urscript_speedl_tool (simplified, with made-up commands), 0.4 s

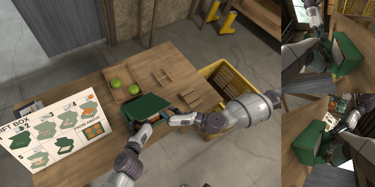R 159 774 358, -49 32 81, -87 -9 -49, 0, tips 21 48 153, 29 65 155, 5 67 154. L 6 772 269, -39 59 71, -84 10 -54, 0, tips 22 -47 152, 30 -65 154, 6 -66 154. Base. Camera 910, 4 87 49, 100 -5 0

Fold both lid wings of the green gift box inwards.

right: speedl(in_tool([0.001, 0.001, -0.001, 0.00, 0.00, 0.00]), a=5)
right: rq_move(255)
right: set_thumb([-0.001, -0.011, 0.005])
right: set_index([0.000, 0.008, 0.004])
right: set_middle([0.001, 0.003, 0.001])
left: speedl(in_tool([0.002, 0.000, 0.000, 0.01, -0.01, 0.00]), a=5)
left: rq_move(255)
left: set_thumb([0.002, -0.009, -0.004])
left: set_index([0.000, 0.004, -0.001])
left: set_middle([-0.001, 0.004, -0.001])
set_base([0.000, 0.000, 0.000])
